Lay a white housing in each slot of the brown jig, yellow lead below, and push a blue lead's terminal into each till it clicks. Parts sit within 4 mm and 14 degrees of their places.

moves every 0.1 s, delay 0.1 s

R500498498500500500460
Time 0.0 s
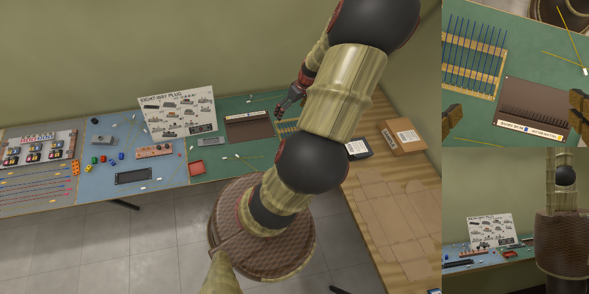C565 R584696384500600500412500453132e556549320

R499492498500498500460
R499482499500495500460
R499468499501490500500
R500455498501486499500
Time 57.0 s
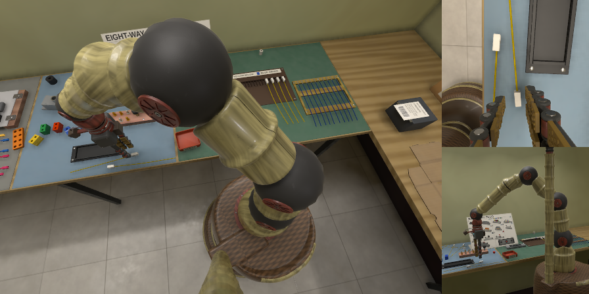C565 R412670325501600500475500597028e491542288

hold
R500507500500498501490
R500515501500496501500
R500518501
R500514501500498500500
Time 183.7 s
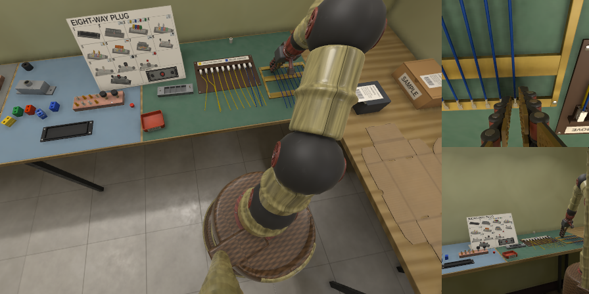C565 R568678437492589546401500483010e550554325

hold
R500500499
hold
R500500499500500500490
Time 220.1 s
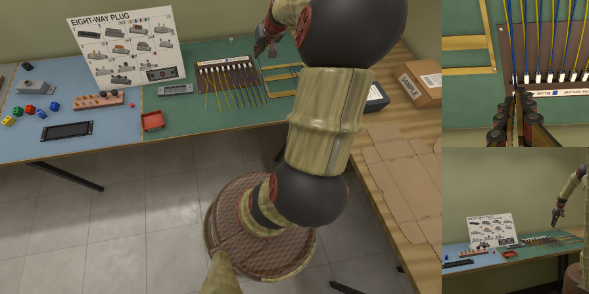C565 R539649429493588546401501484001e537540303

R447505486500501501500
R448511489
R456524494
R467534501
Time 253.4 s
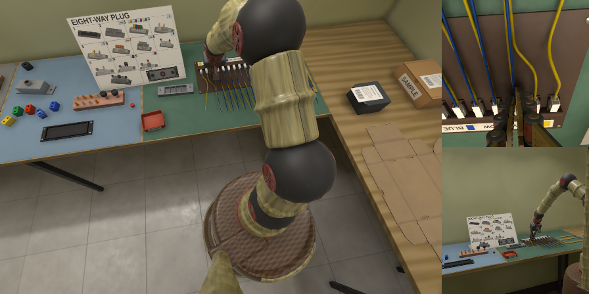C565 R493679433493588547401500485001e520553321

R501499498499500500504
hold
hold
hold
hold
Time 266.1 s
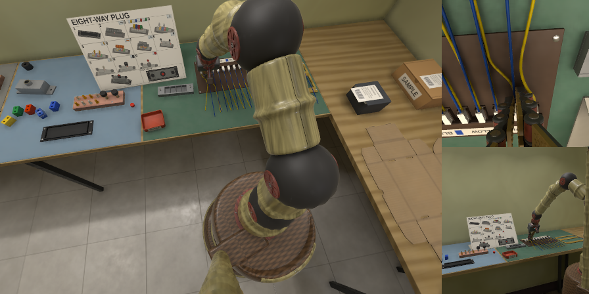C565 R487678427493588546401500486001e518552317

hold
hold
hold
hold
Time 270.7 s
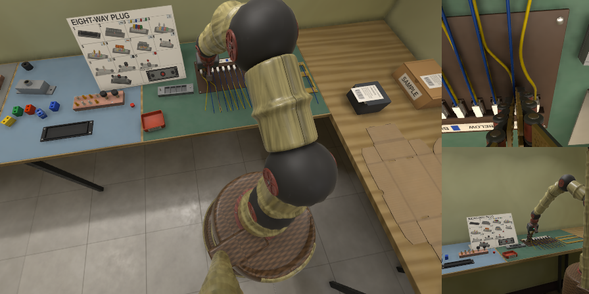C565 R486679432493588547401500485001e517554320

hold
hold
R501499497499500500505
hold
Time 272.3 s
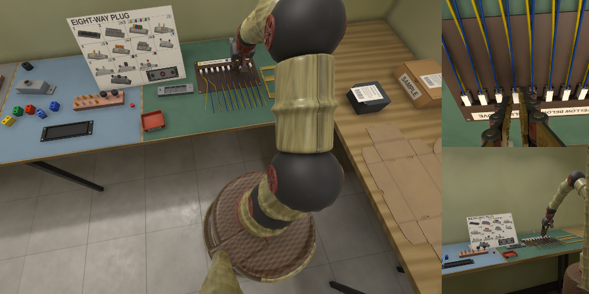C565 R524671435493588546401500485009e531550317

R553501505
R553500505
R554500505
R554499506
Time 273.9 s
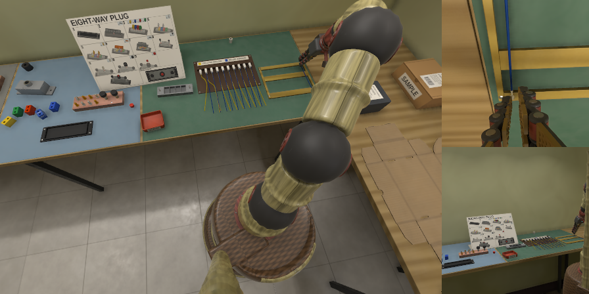C565 R604674443491588546402499483009e566564329

hold
hold
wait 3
R499497499
Re498507499
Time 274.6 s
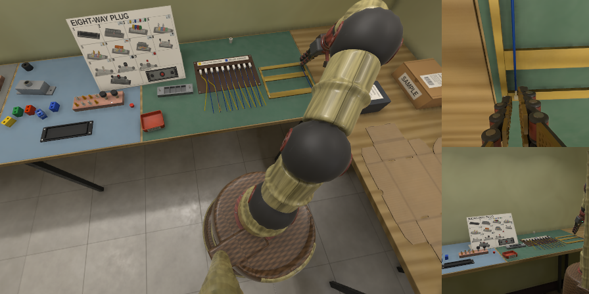C565 R605674444492588546401500483009e567564330

hold
hold
hold
R500503498
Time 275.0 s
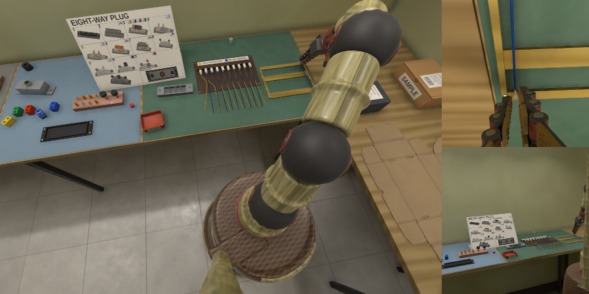C565 R605674444492588546401500483009e566565329

R500508498
R499511498
R499509498
R499506498
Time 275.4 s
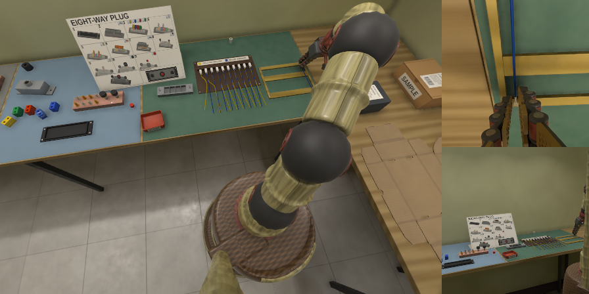C565 R605678443492588546401500483009e567566330

R500503499
R499501499
hold
R497498498
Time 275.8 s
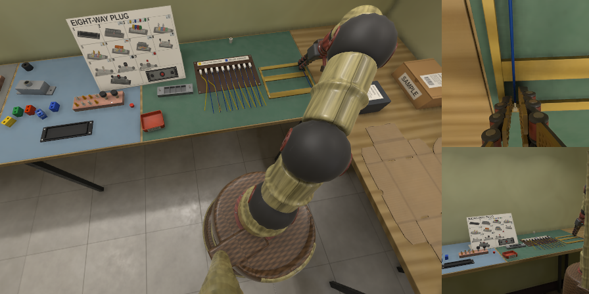C565 R605680443492588546401500483009e567567331

R497498498
R497498498
R497498499
R498499499
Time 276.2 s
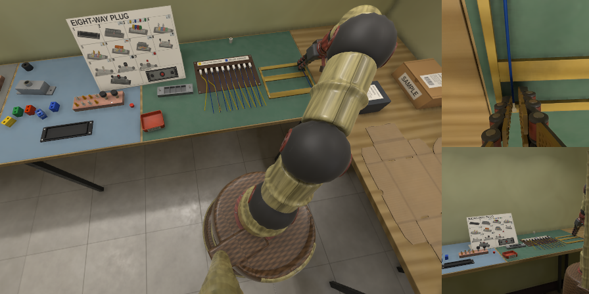C565 R604680443492588546401500483009e567567330

R500500499
R501500498500500500491
hold
hold
hold
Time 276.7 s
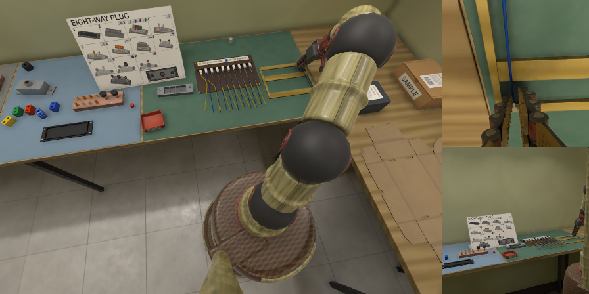C565 R604680443492588546401500483009e567567331

hold
R500499499
hold
hold
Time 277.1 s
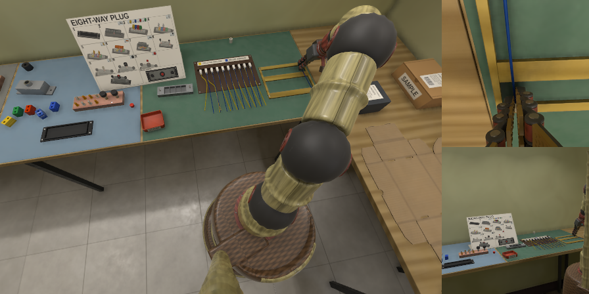C565 R604680443492588546401500483002e567567331

hold
hold
hold
hold
R500489499
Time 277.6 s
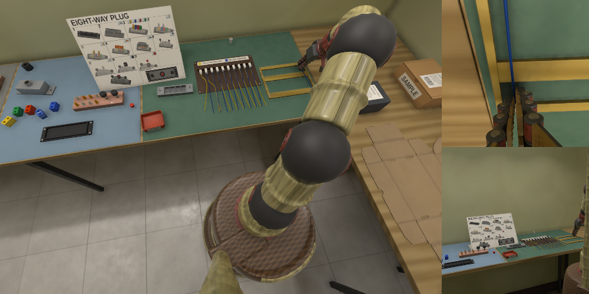C565 R604680443492588546401500483001e567567331

R500477499
R500460499
R499450498
R499443499
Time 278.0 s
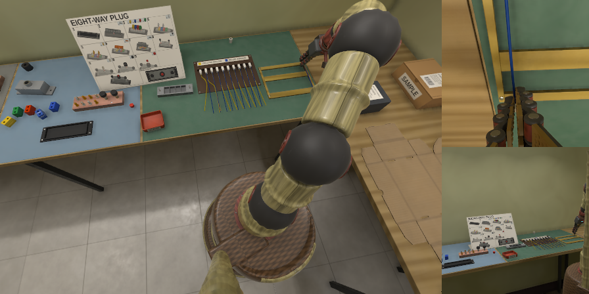C565 R604672443492588546401500483001e565563328

R498442499
R494442498
R487444496499501500500
R473453493498501500500
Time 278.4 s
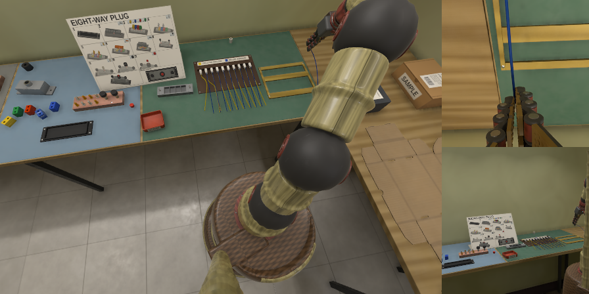C565 R603649443492588546401500483001e562555322

R460464490497501499500
R450480488496501499500
R445490486496501500500
R444497486496501500500
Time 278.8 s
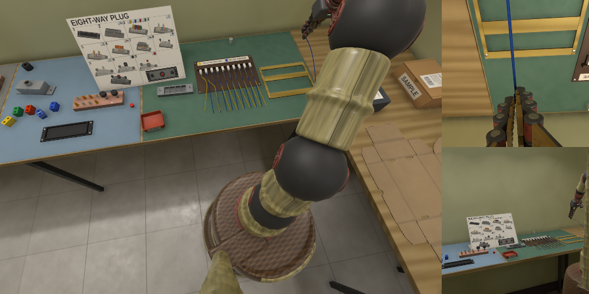C565 R588634440494590543401501485001e553547316

R445498486496501500500
R444498486496501500500
R444499486496501500500
R444498486496501500500
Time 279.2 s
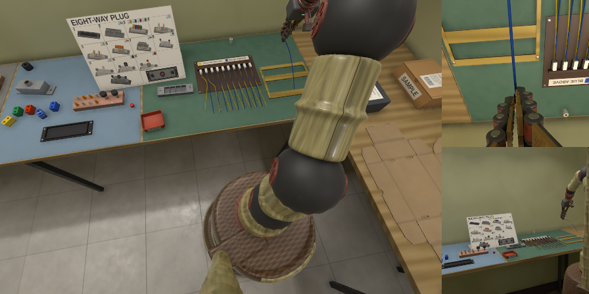C565 R565634435496592538401501487001e544543310

R444498485495501500500
R444498486496501500500
R444499486496501500500
R444499486496501500500
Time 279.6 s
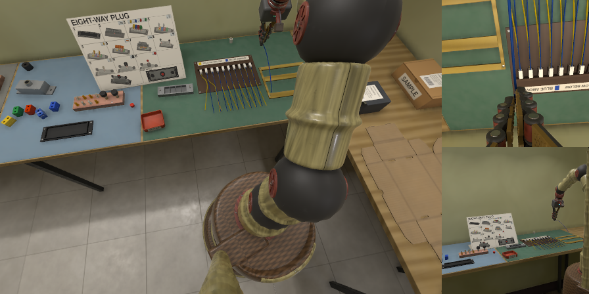C565 R542634430498594533401501489001e537541306

R444498486496501500500
R444498486496501501500
R444498485496501501500
R444499486496501500500
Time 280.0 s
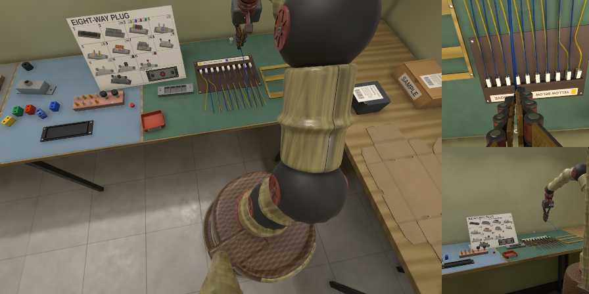C565 R519634425499596528400502491001e531540305

R444499486496501500500
R445500487496501500500
R446503488496501500500
R454517492496501500500
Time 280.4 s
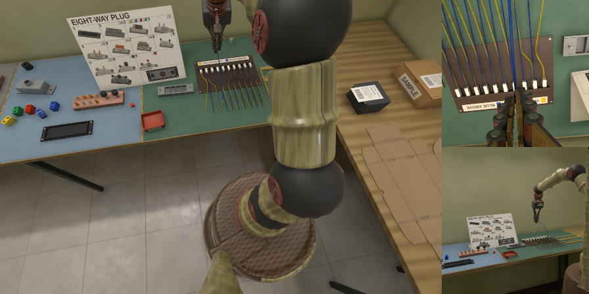C565 R496634420500597522400502492001e524541307

R464532498
R481546504
R494551509500499501500
R501552512500497502500
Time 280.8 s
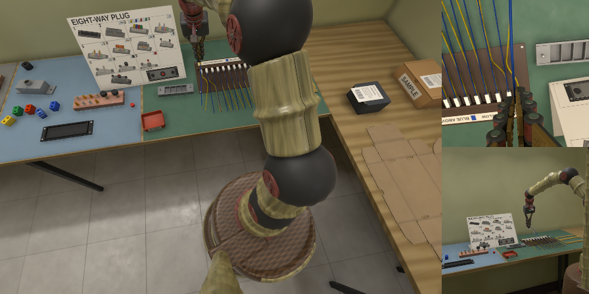C565 R480646419502598519400503493001e517545314

R503549512500496501500
R503539510501496501500
R502528507501497500500
R502519504
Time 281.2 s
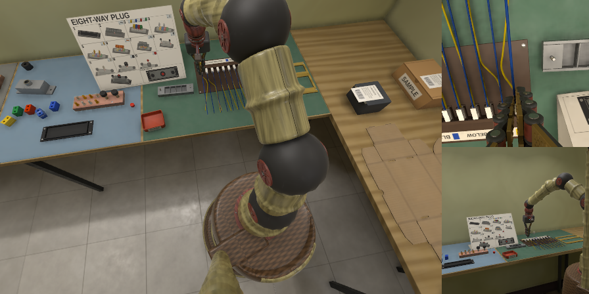C565 R480667423500598518401502489001e514552322

R502514502
R502508501
hold
hold
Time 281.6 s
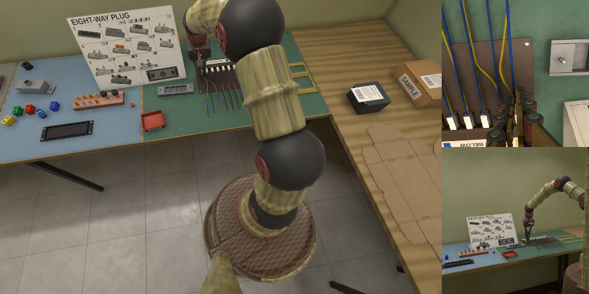C565 R480674425500598518401502488001e513555325

hold
hold
hold
R501499500
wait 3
R500499500500499501500
R500501501
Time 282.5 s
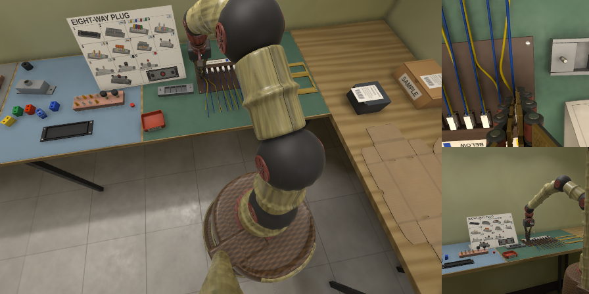C565 R481674425499598518401502488001e513555326

R500503502500499500500
R499503502
R499502502
R500500501
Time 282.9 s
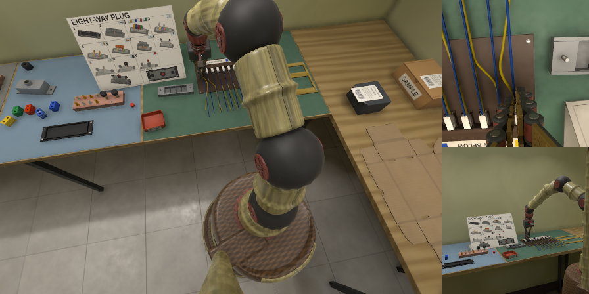C565 R480675426499598518401501486001e513556327

R500499501501500501500
R500499502
R500499503502500500500
R500500503502500500500
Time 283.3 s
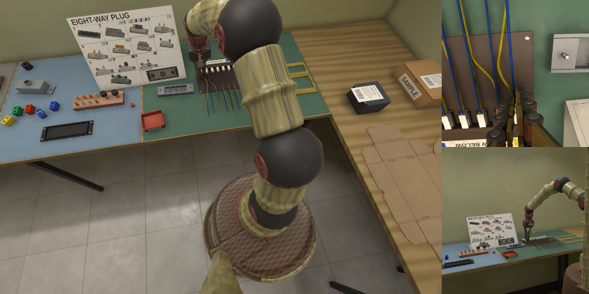C565 R480676427498598519401501486001e513557327

R500499501502500501500
hold
hold
hold
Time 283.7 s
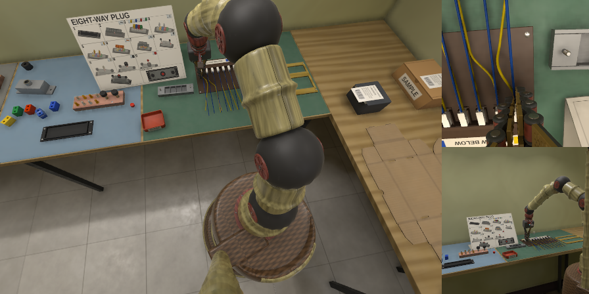C565 R480676428498598521401501486001e513557327

R500500501502500500500
R500500503504500500500
R500501504506500501500
R499500504506500501500
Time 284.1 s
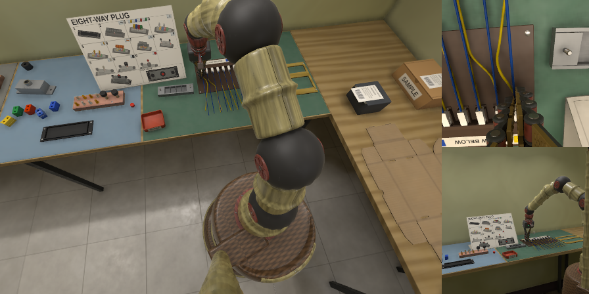C565 R480677429498597524401501486001e513557327

R500500503506500501500
R500500503506500501500
R500501502506500501500
R500501502506500501500
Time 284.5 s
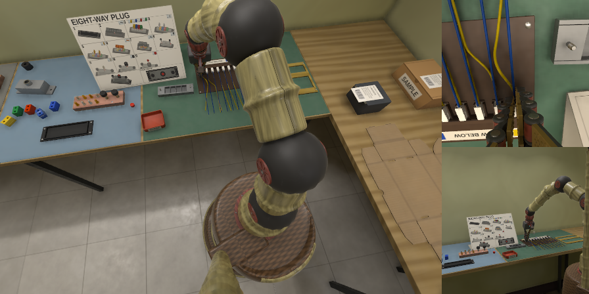C565 R479677430496595532401501486001e513556325

R501500500507500502500
R501500499507500502500
R501500498507500501500
R501500499506500501500
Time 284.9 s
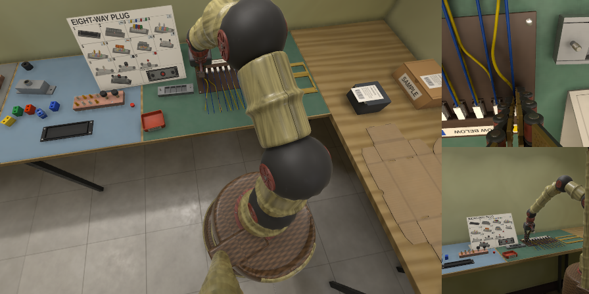C565 R479678431495591541401500486001e514556322

R501500499504500501500
hold
hold
hold
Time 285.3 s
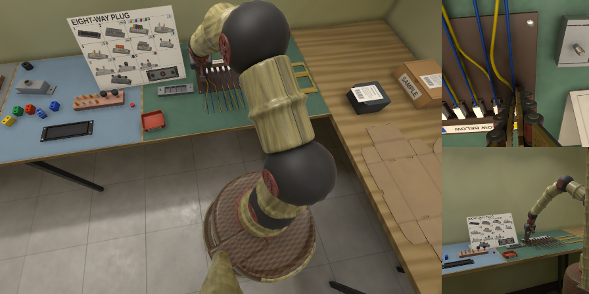C565 R479679431494588546401500486001e514556320

R500498500
R500497502501500500500
R500497505502500500500
R499496508503500501500
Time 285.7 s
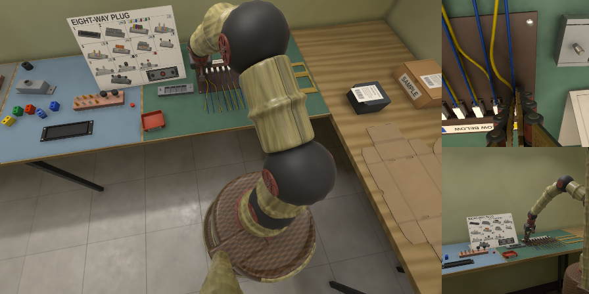C565 R479679431494589546401500486001e514556320

R499496510503500501500
R498495512
R498495513504500501500
hold
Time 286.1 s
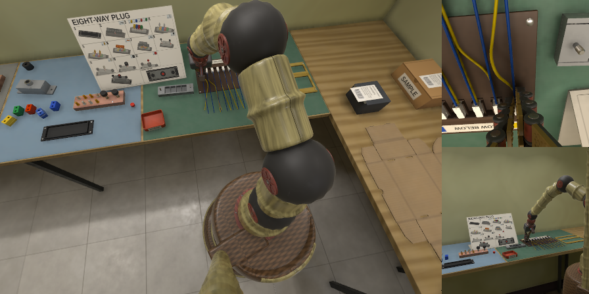C565 R479679433494589546401500487001e514556322

hold
R499496509503500501500
R500497505502500501500
R500498502501499501500
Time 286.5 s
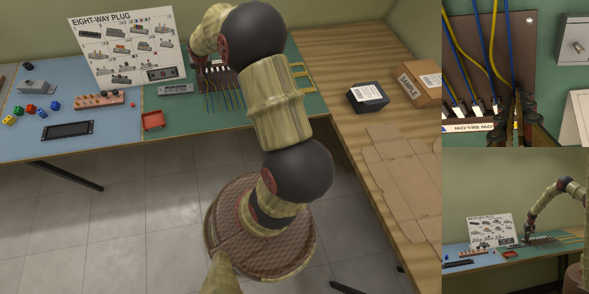C565 R479679433494588546401501487001e513556323

R501499499500499501500
R501499498500500500500
R502499497
hold
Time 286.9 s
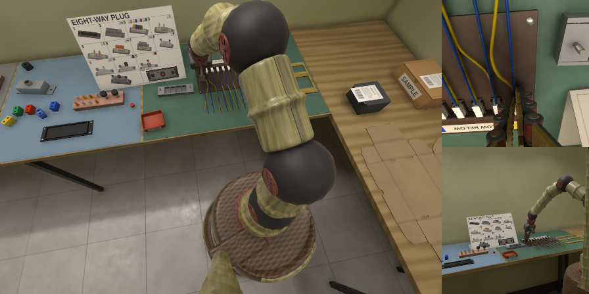C565 R479679431494588546401500486001e514556320

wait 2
R501499499
R500499500500500500510
R500499500500500500504
hold
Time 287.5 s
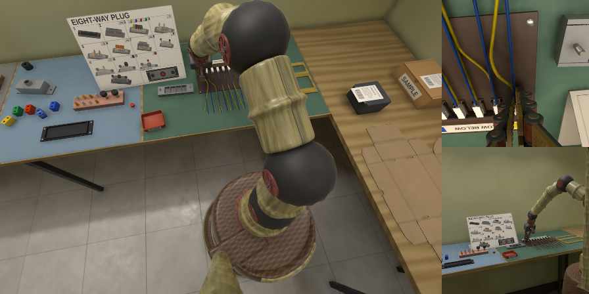C565 R479679431494588546401500486001e514556320

R501499500
hold
hold
R501498500
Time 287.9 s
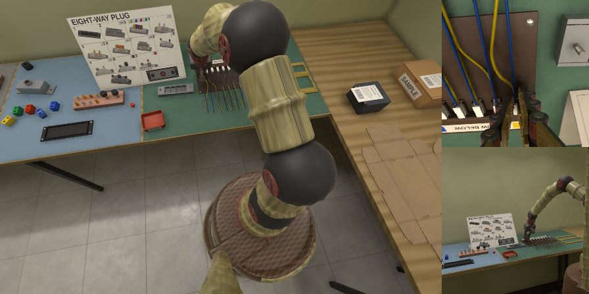C565 R479679431494588547401500486009e514556320

R501491499
R502481498
R505468497499500500500
R511459496498500500540
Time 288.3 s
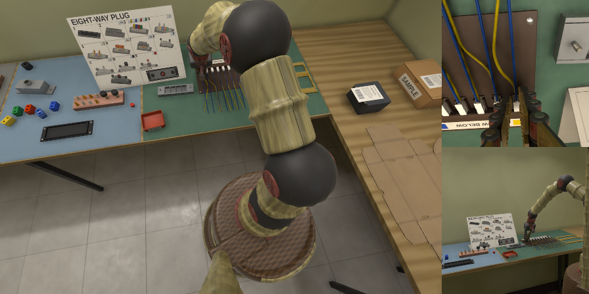C565 R479676430494588546401500486010e515554318

R520456496496499500540
R528456496495499499540
R533458496494499499540
R534459495494499499540
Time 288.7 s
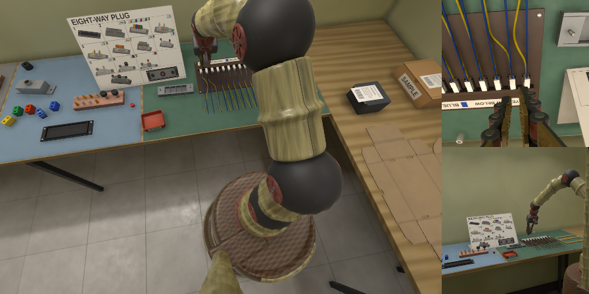C565 R486659429494590542401500485010e520547312

R534460495494499499540
R534460495494499499540
R532462496495499498533
R528466496495500498500
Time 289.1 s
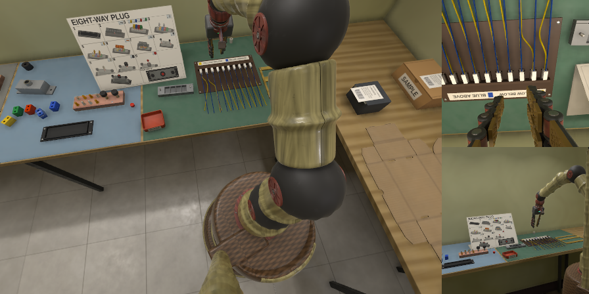C565 R500643427494594535401500484036e526541307

R521474497496500499500
R514483498
R508491498
R503495499499500499500
